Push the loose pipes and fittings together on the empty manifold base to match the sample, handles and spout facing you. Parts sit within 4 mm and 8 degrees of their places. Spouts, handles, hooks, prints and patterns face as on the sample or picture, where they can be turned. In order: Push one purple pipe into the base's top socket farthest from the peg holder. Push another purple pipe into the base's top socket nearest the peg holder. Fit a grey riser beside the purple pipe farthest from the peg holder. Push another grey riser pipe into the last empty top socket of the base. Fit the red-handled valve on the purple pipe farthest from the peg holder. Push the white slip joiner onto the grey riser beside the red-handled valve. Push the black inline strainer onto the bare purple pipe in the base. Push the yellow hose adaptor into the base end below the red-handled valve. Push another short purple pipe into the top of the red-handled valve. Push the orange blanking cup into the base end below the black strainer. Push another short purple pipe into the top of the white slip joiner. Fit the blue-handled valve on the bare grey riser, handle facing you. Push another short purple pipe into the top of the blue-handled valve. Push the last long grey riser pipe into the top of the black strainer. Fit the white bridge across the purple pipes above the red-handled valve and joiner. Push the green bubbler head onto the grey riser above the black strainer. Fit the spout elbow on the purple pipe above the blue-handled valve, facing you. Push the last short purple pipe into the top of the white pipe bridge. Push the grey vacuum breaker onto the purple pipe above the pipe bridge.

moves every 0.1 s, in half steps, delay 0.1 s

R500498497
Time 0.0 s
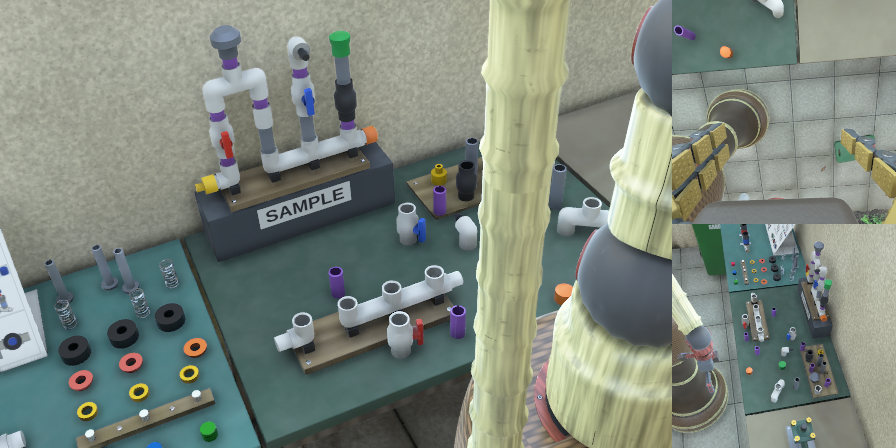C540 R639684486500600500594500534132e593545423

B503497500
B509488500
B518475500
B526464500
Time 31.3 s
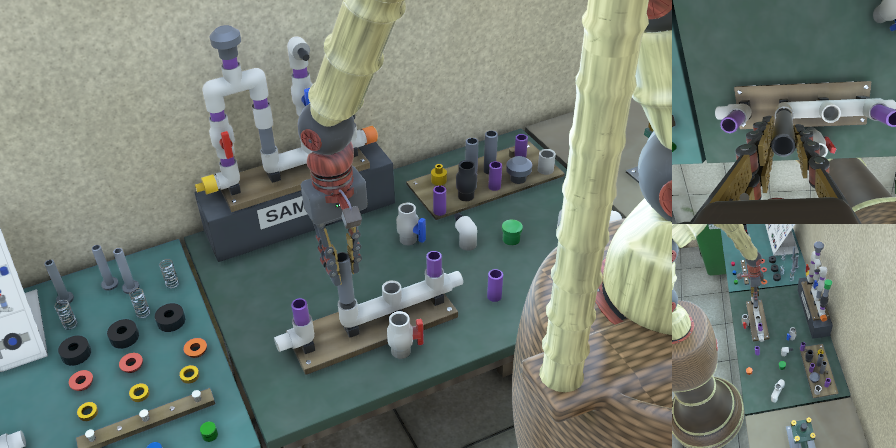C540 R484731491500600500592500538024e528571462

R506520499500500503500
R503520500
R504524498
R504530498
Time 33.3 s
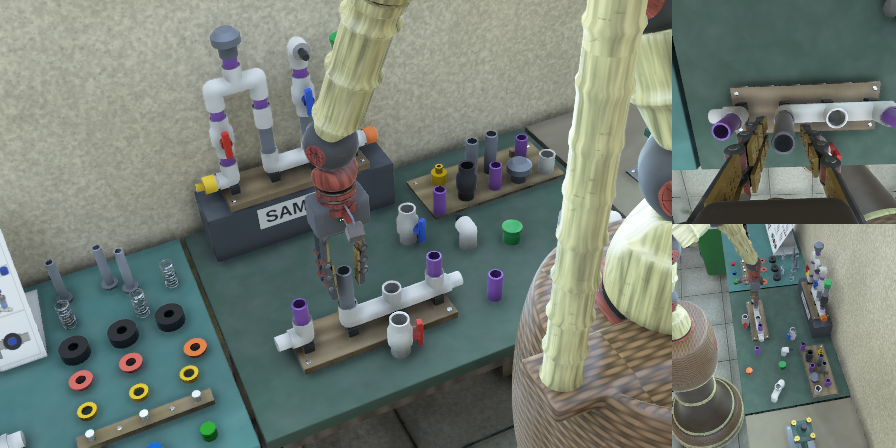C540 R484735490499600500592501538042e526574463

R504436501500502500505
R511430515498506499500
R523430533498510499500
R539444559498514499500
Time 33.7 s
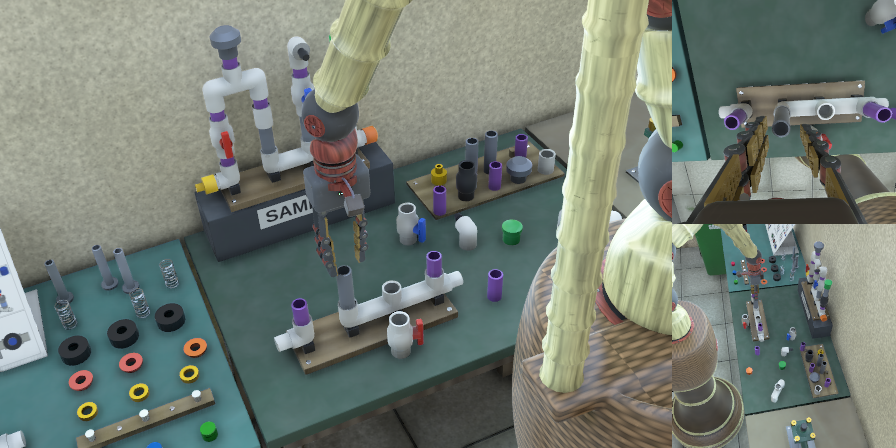C540 R486722494499600500594501535042e534565461

R552464579500516500500
R559484593500518500500
R559496596501518498500
R561504594501516498500
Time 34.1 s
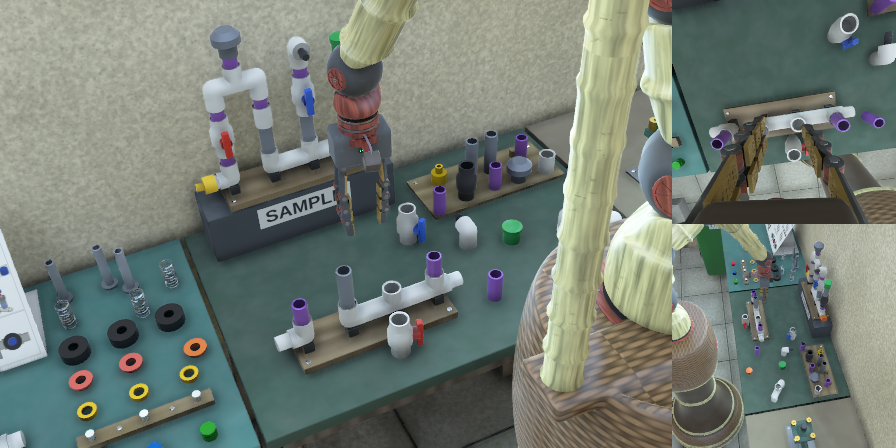C540 R497717511499600499597502523047e542563469

R561508594501516498500
R562512596501518498500
R562512596501518498500
R561512594503516500500
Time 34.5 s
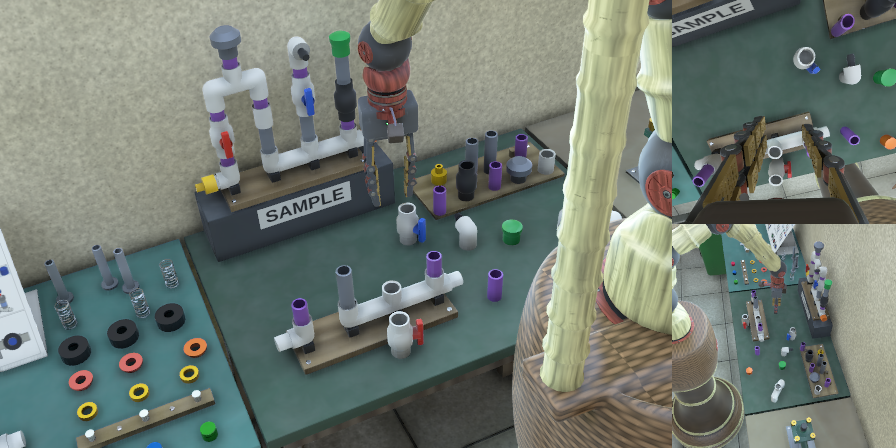C540 R509719531499600499599501511047e547567480

R561510594503516500500
R561512594501516498500
R561512594501518498500
R559512596503518500500
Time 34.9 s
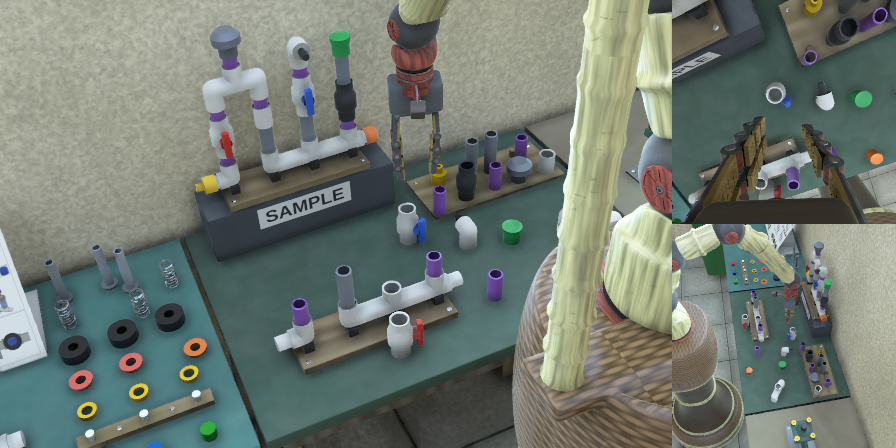C540 R522722550499600499600501500047e553572491

R561512594503518500500
R561510594501516498500
R561510594501516498500
R559514593503516500500
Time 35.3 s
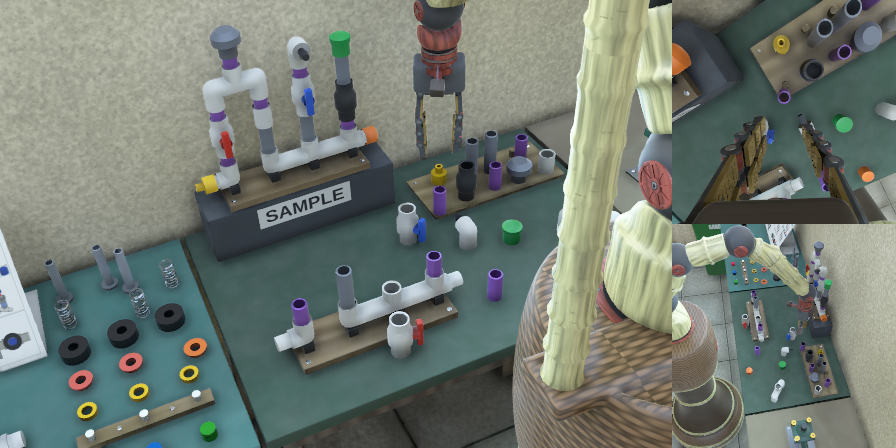C540 R534724570499600499599500488047e560579502

R556516591503516500500
R553520584501516498500
R551524580501516498500
R546536570503514500500
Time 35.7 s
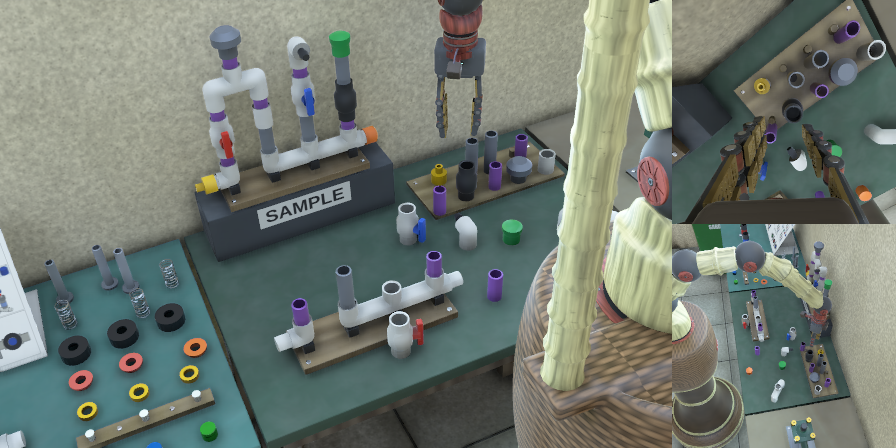C540 R545728587500600499597500476047e566590512

R539542562503512500500
R527546541503510500500
R514544522503508500500
R505528506503506500500
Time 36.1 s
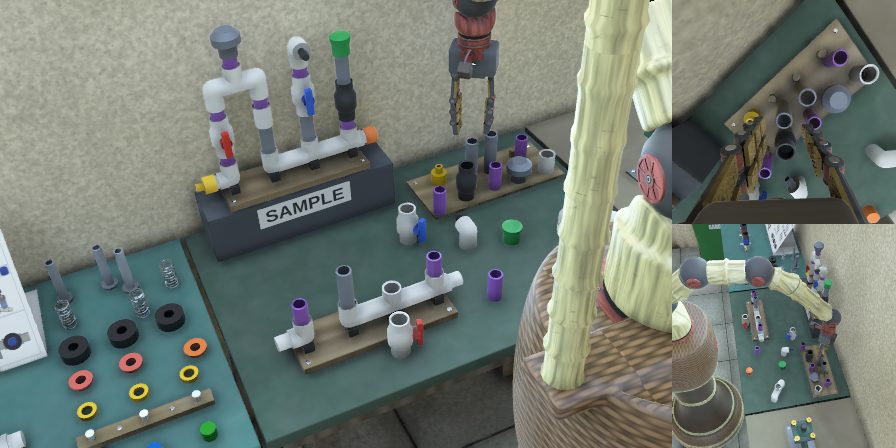C540 R551736597500600499595500470047e569598518

hold
hold
R501500496
R500500497
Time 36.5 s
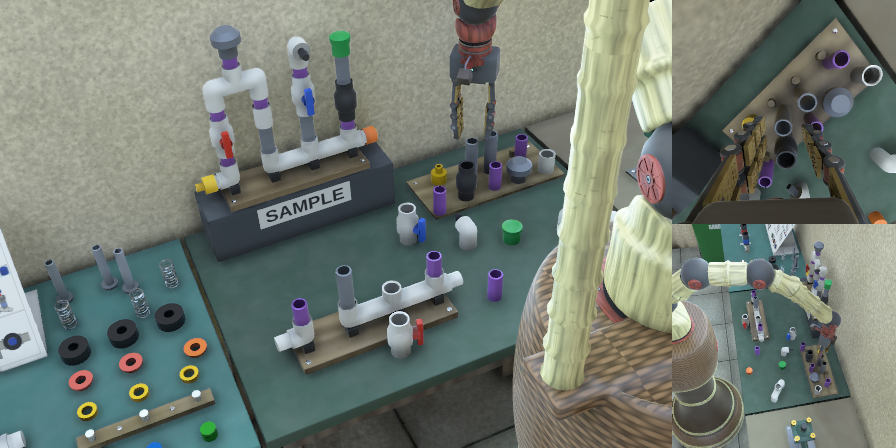C540 R552739597500600500595500468047e569601519

hold
hold
R498498496
hold
hold
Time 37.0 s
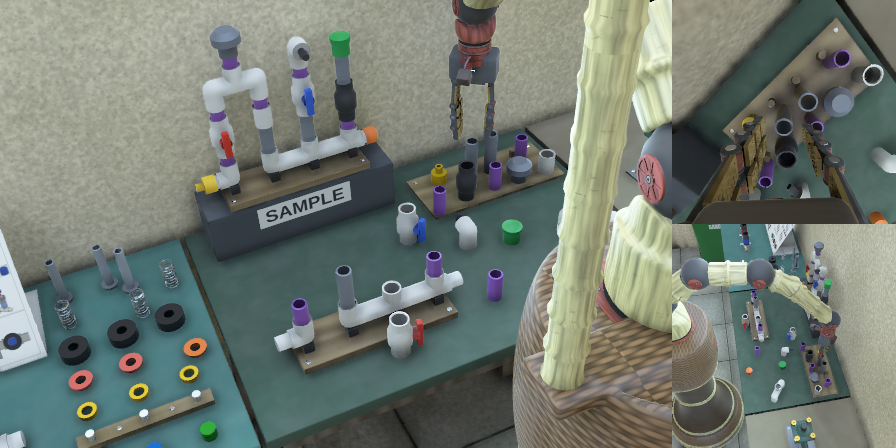C540 R551739597500600500595500468047e568601519

hold
R501514498
R501530498
R501546498
R500546500500500500487
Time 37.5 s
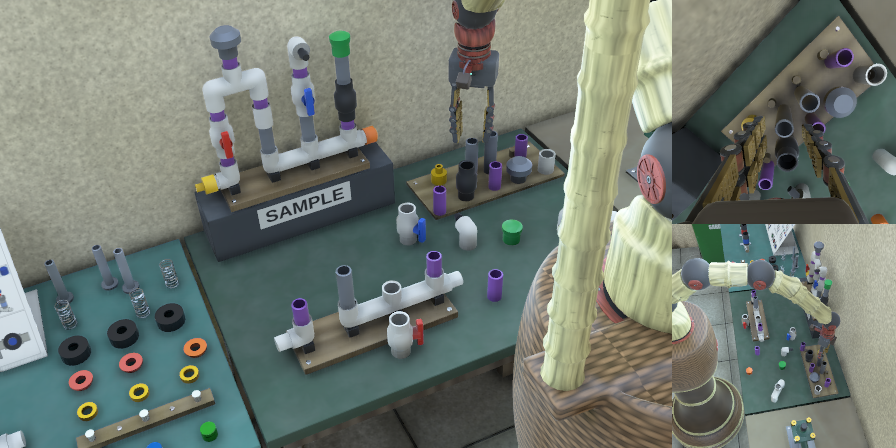C540 R551743597500600500595500468047e568605521

R501544498
R501536498
R501522498
hold
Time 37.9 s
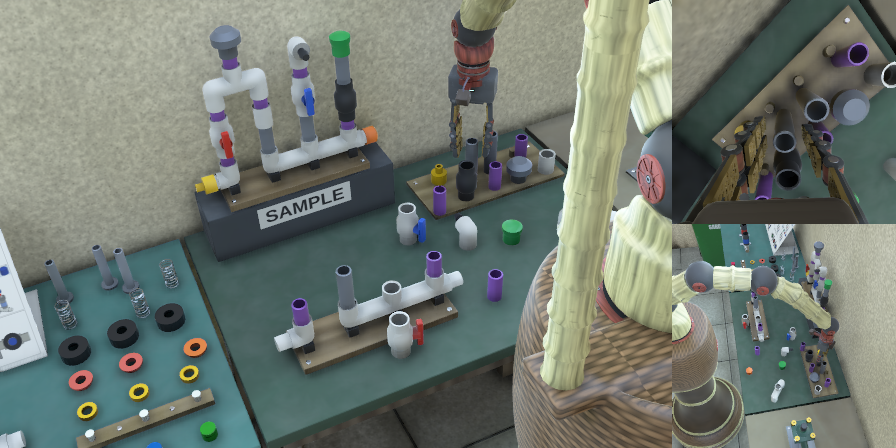C540 R551752597500600499595500468040e568611523

R501498498
R502498497500500503466
hold
R501498498500500500500
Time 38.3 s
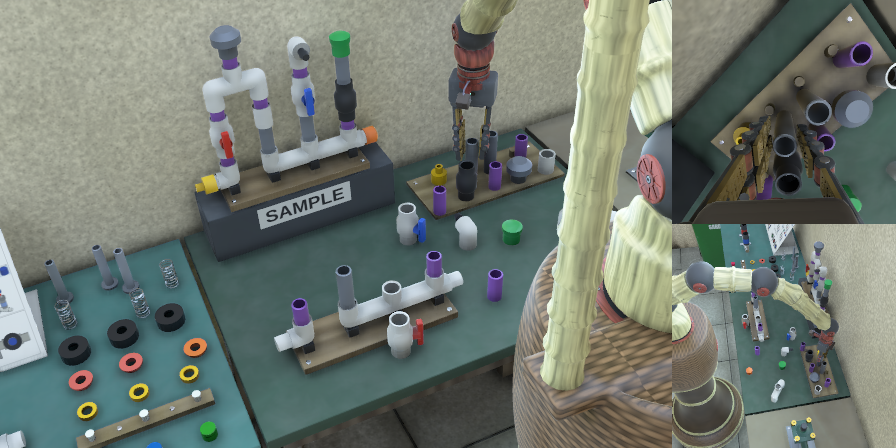C540 R552752597499600500595501468027e568611523

hold
hold
hold
R501496498
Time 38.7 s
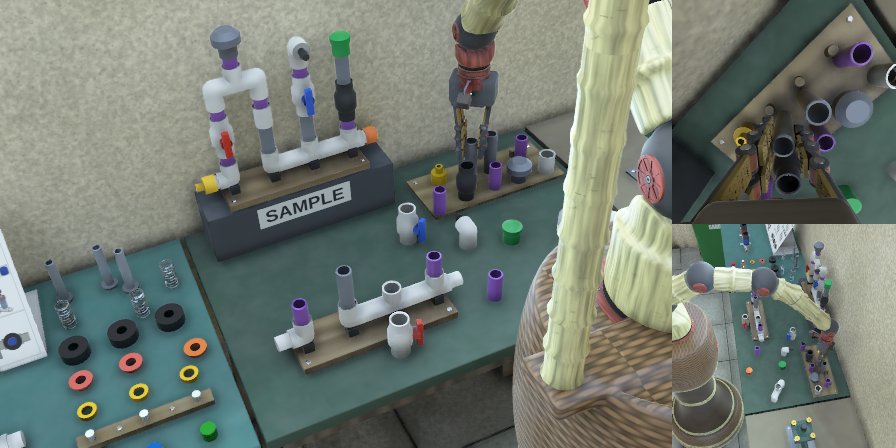C540 R551752597500600500595500468025e568611523

R501480498
R500460497
R499434494
R496418488
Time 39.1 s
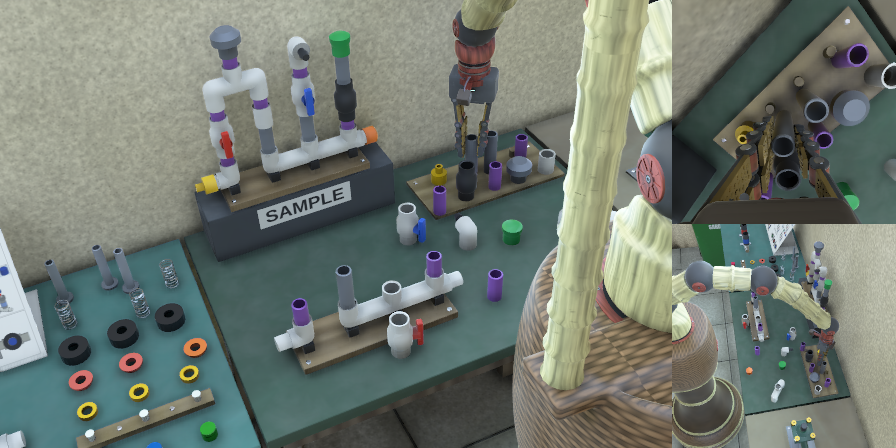C540 R551747597500600500595500468025e568606521

R490406473
R479404453
R468416431498498499500
R461434413
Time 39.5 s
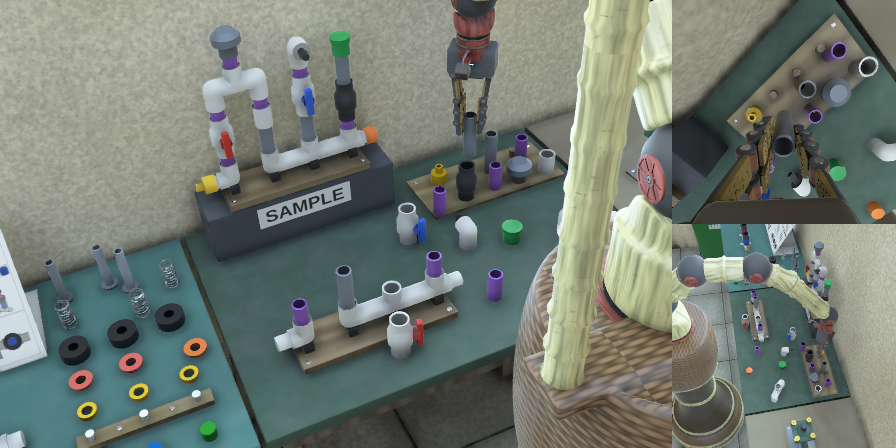C540 R549731592499600501595501468025e568593515

R456458400
R452472395
R450486391
R452494392
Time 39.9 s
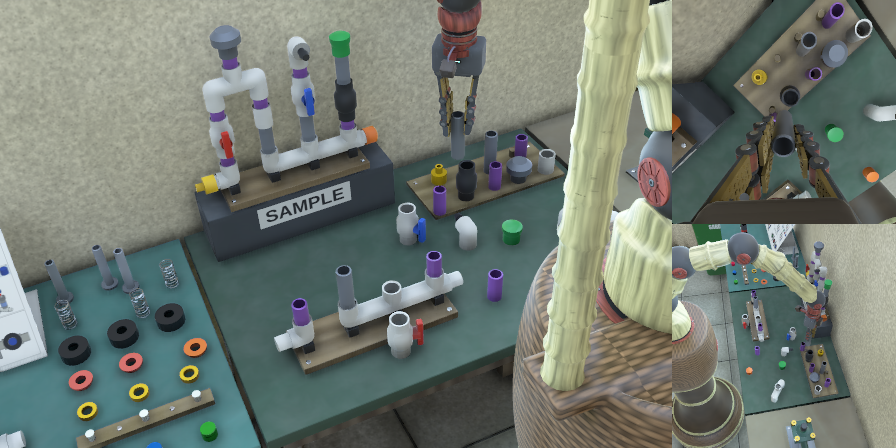C540 R539721571500600501595500469025e562576500

R452498392
R452498392499498502500
R452498392
R453498390
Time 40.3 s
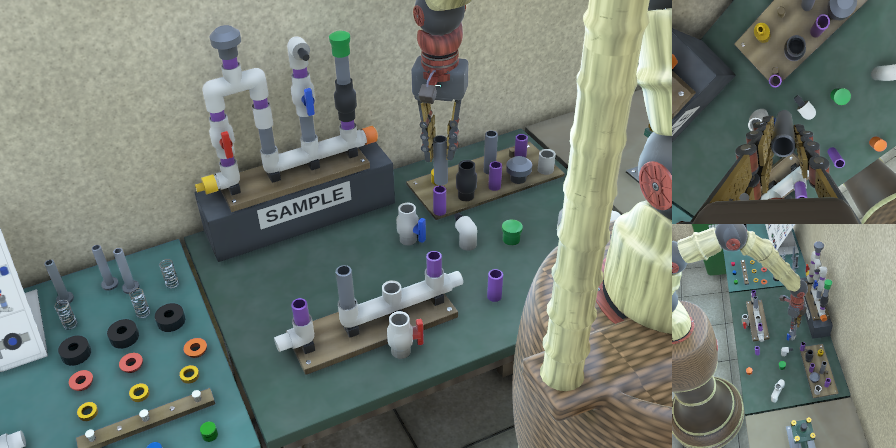C540 R528720550500600501595500469025e556569489

R452496392
R452498392
R453498393
R456502396
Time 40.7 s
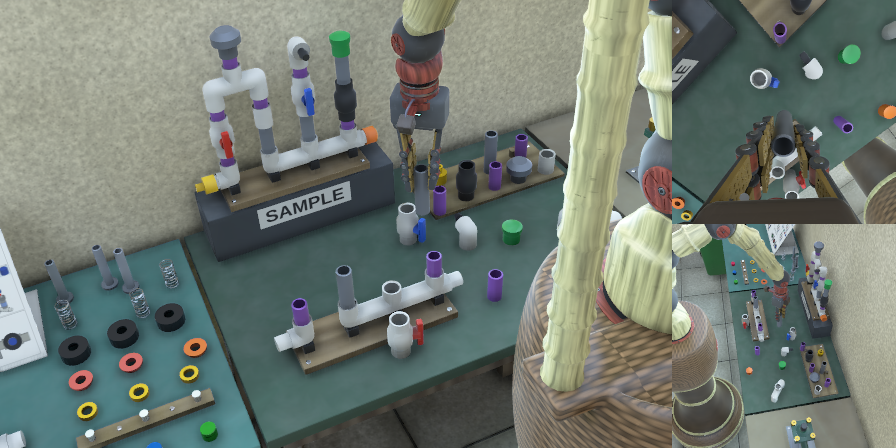C540 R517720528500600501595500469025e550564477

R457506401
R458512407
R461522413497498500500
R467532422
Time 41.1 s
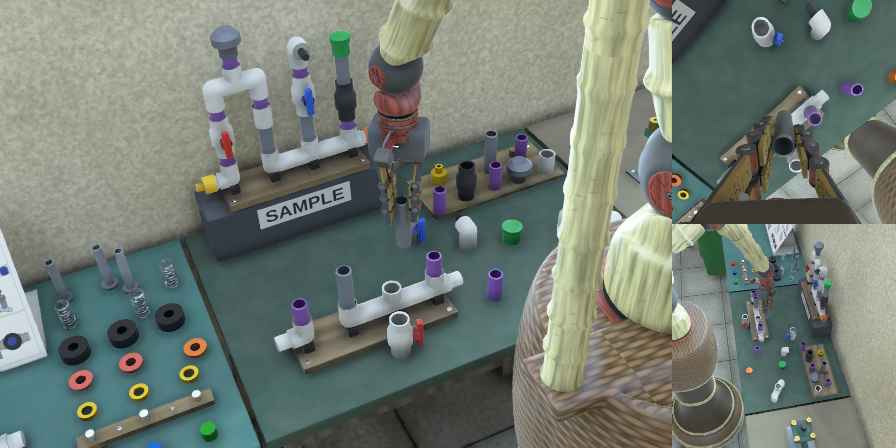C540 R509721511500600501595500469025e546563470

R477542447
R488544469
R496530488
R501510496
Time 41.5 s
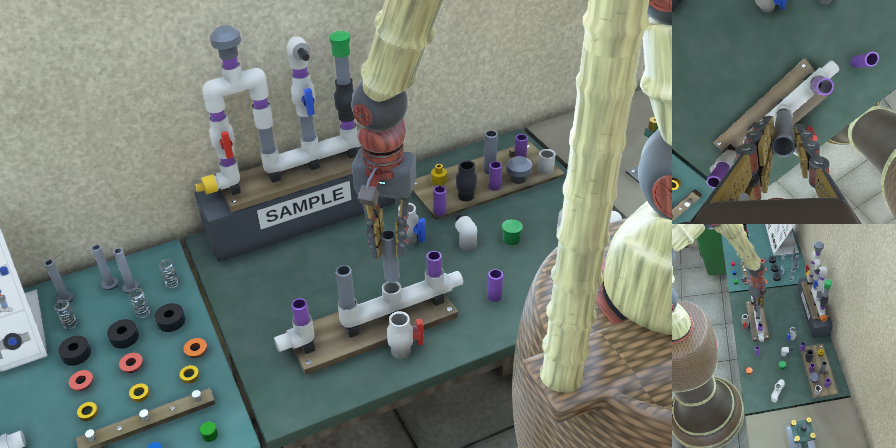C540 R503730499500600499595500470025e538568468

hold
hold
hold
hold
